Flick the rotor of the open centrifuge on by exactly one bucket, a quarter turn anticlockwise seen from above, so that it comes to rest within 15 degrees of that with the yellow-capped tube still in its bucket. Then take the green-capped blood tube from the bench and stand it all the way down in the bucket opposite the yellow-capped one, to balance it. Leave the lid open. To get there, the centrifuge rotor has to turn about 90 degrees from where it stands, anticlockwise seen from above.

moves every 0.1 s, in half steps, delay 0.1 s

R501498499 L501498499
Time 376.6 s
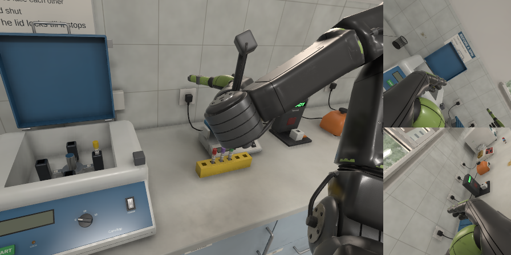C530 R517539375450510586587510549096t515488623i521606624m504606625r487607622l472604602e580504344 L455553265556488582582494443096t515512623i521394624m504394625r487393622l472396602e471627185

Rt507504501i500503499m500501500
Rt537527501i501509496m500509499r500504499
Rt558557487i503525486m500522495r499513495l497504497
Rt549581466i505530479m500538483r497528485l494509493
Rt509586453i504527478m500535479r496530480l490516486
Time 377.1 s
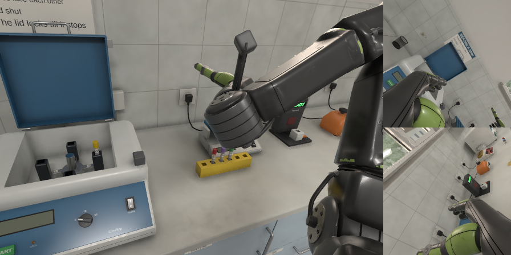C530 R517539375450510586587510549088t554513623i522616620m504617624r487612620l471605602e580504344 L455553265556489582582494443096t515512623i521394624m504394625r487393622l472396602e471627185

Rt485560464r496521484l491516485
Ri501505495l495508492
Ri499500500m501500500r499502498l498502497
Rt496494506i493477517m500474518r500489509l499499501
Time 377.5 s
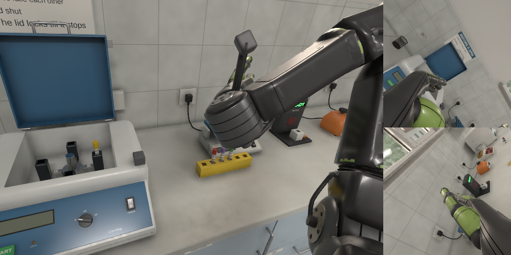C530 R517539375450510586587510549031t563599576i526639602m504652604r483642600l462620590e580504344 L455553265556489582582494443096t515512623i521394624m504394625r487393622l472396602e471627185

Rt492479512i490443526m500427519r503449521l502477513
Rt483465511i494422518m501401483r506410498l510438506
Rt471457500i498439505m502425453r507416458l515425477
Rt472463496i500469497m502468455r504453450l511450456
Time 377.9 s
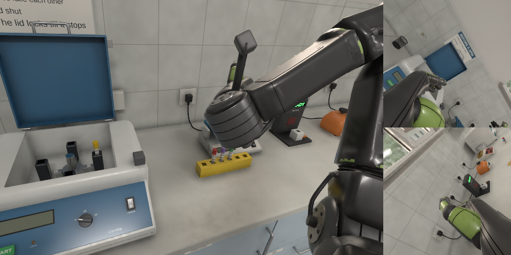C530 R517539375450510586587510549000t550582588i516584629m504576620r486586620l466589605e580504344 L455553265556489582582494443096t515512623i521394624m504394625r487393622l472396602e471627185

Rt482478494i500492498l508484467
Rt490490497i500498500m500499494l503499488
Rt496497498i501496499m500500498r500501495l501500495
R500500506492490500500t498498498i501495499r500501496
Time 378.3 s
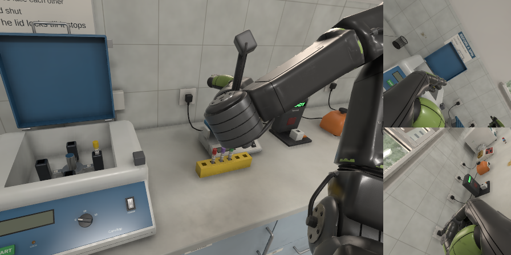C530 R517539375450510586587510549000t523546582i516554626m506544575r490539570l478538564e580504344 L455553265556489582582494443096t515512623i521394624m504394625r487393622l472396602e471627185

R497504517477476500500i500496499
R496508524469466500500e596566523
R494508525469462500500e592578522
R491508525469462500500
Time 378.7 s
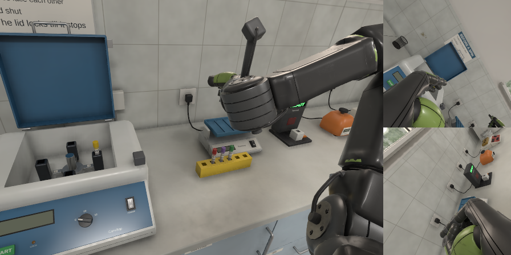C530 R516541378438522575578517560000t521544580i517548625m506544574r490540566l478538560e593513347 L455553265556488582582494443096t515512623i521394624m504394625r487393622l472396602e471627185

R489510523469462500500
R486510520469464500500
R484510518470464498500
R483510517472462497500
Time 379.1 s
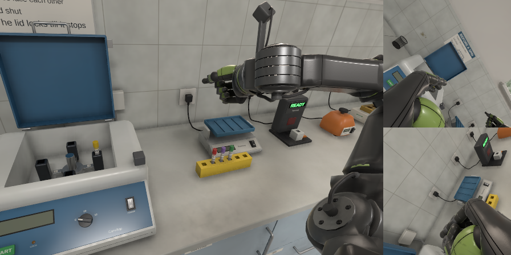C530 R512544382419536547558533574000t521544580i517547624m506544574r490540566l478538560e607533354 L455553265556489582582494443096t515512623i521394624m504394625r487393622l472396602e471627185

R483512517475462497500
R474518517486462491500
R463526514503460486500
R456532510513458485500
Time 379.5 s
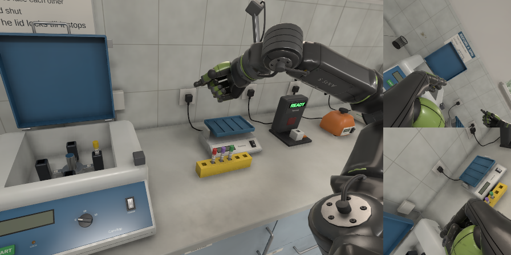C530 R507548385412545514536545582000t521544580i517547624m506544574r490540566l478538560e609544357 L455553265556489582582494443096t515512623i521394624m504394625r487393622l472396602e471627185

R455534503514456483500
R452534497516456482500
R449534491517458483500
R448534490516458485500
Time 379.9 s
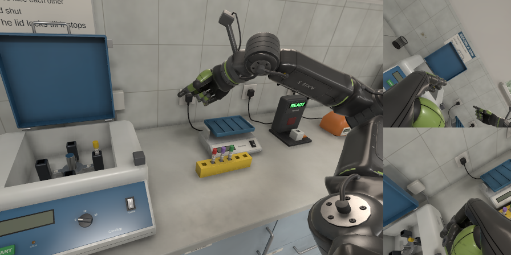C530 R497556386418557490511533594000t521544580i517547624m506544574r490540566l478538560e604549362 L455553265556489582582494443096t515512623i521394624m504394625r487393622l472396602e471627185

R448534490516458485500
R446532488516456485500
R443530488516456485500
R435534486517458483500e385602538
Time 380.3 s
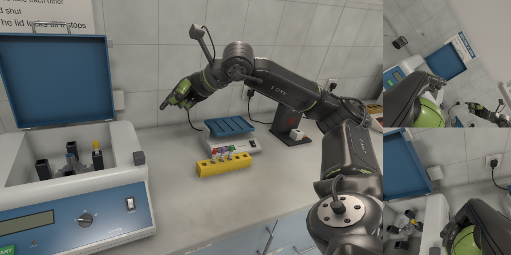C530 R485565383432568473483521596000t521544580i517547624m506544574r490540566l478538560e593558369 L455553265556489582582494443096t515512623i521394624m504394625r487393622l472396602e471627185

R419540481518460482500e366592526
R403542476521462482500
R393540468524462482500
R390538466526462480500
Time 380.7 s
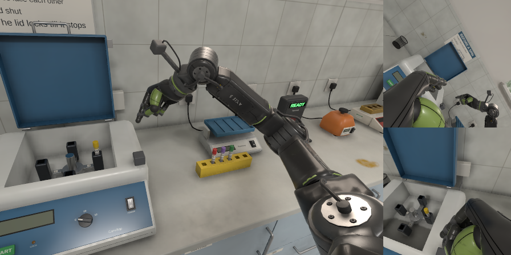C530 R468574380453581465456513589000t521544580i517547624m506544574r490540566l478538560e565577375 L455553265556489582582493443096t515512623i521394624m504394625r487393622l472396602e470627185

R388538467524462482500
R387538468524462482500
R388538470524464482500 L503498497
R390538468523464483500
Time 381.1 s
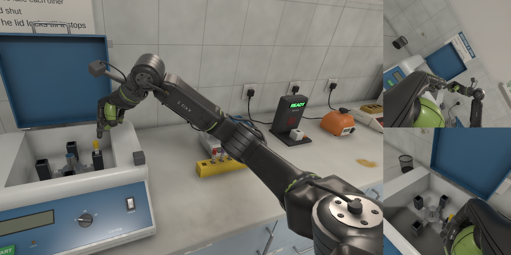C530 R443583373476593471432506573000t521544580i517547624m506544574r490540566l478538560e537580371 L455553265556489582582493443096t515512623i521394624m504394625r487393622l472396602e470627185

R394536470523466483500
R407532474520470486500
R427524480517476489500
R456516487511486494500
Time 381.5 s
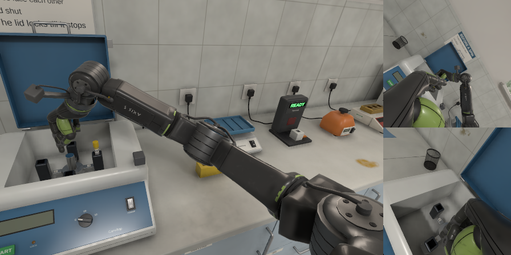C530 R421591367497598483416507554000t521544580i517547624m506544574r490540566l478538560e514575359 L455553265556488582582494443096t515512623i521394624m504394625r487393622l472396602e470627185

R484504496506494500500
hold
hold
hold
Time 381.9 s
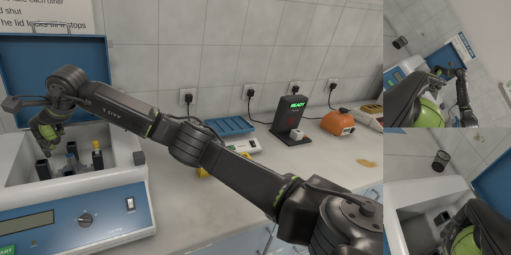C530 R415593365501599488412507548000t521544580i517547624m506544574r490540566l478538560e508572354 L455553265556488582582494443096t515512623i521394624m504394625r487393622l472396602e470627185

hold
hold
hold
R503496497
